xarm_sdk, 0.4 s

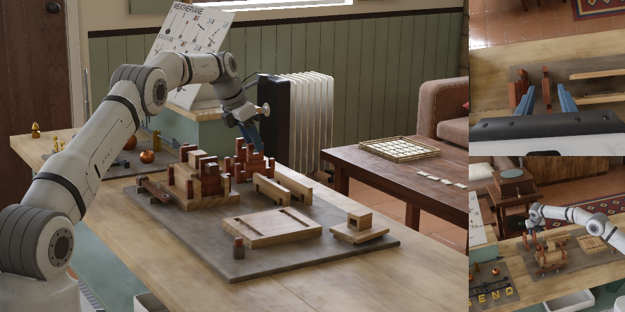R 728 443 111, 43 -1 -90, -3 -100 0, 40. Camera -200 -1223 646, 44 85 -29, 89 -46 0
arm.set_servo_cartesian([728.4, 443.2, 111.3, 180.0, -25.5, -1.6])
arm.set_gripper_position(308)

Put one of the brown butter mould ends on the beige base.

arm.set_servo_cartesian([732.2, 443.7, 90.1, 180.0, -25.5, -1.6])
